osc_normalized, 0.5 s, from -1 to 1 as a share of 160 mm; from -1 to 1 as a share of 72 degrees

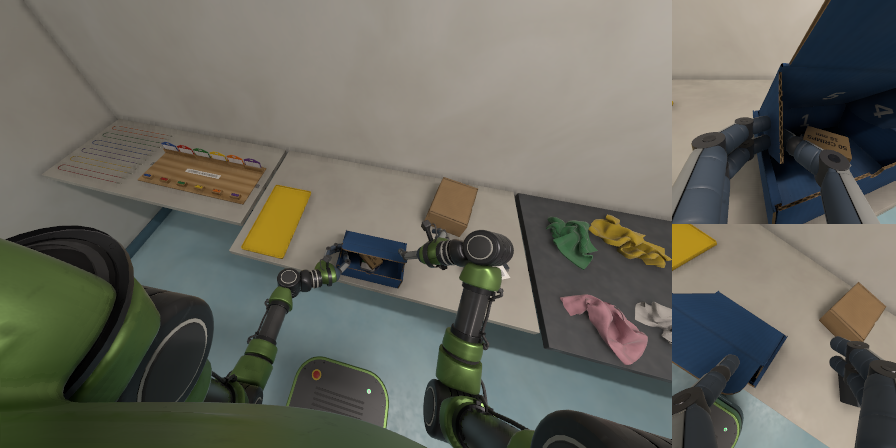R 526 -129 1065, 63 18 -75, 56 -78 28, 100, tips 0 -59 146, 12 58 147, -12 58 146. L 522 97 912, 92 -33 -20, -34 -94 0, 0, tips 0 -3 142, 12 -21 146, -12 -20 146. Base. Head 15 55. Camera 102 18 1698, 55 15 -82, 26 -97 0

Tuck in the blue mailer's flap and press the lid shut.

[-0.054, 0.395, -0.124, -0.097, 0.034, 0.006, -0.58, 0.000, 0.000, 0.000, 0.000, 0.000, 0.000, 0.000, 0.000, 0.000, -0.001, 0.003, 0.000, 0.000, 0.000, 0.000, 1.00, 0.000, 0.000, 0.000, 0.000, 0.000, 0.000, 0.000, 0.000, 0.000, 0.000, 0.000, 0.000, 0.000, 0.000]
